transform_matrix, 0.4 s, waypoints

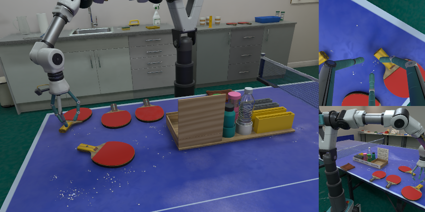R 191 -807 61, 0 1 -100, -92 39 1, 48, tips 0 -30 200, 26 15 200, -26 15 200. Base. Camera 1212 -918 576, -78 45 -44, 52 85 -4
matrix: -0.388 -0.922 -0.003 0.191 -0.922 0.387 0.012 -0.807 -0.009 0.008 -1.000 0.061; gripper: 0.048; thumb: 0.000 -0.030 0.200; index: 0.026 0.015 0.200; middle: -0.026 0.015 0.200
base: 0.000 0.000 0.000

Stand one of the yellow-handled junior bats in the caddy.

matrix: -0.607 -0.795 -0.003 0.172 -0.795 0.607 0.004 -0.838 -0.002 0.005 -1.000 0.040; thumb: 0.000 -0.031 0.200; index: 0.027 0.015 0.200
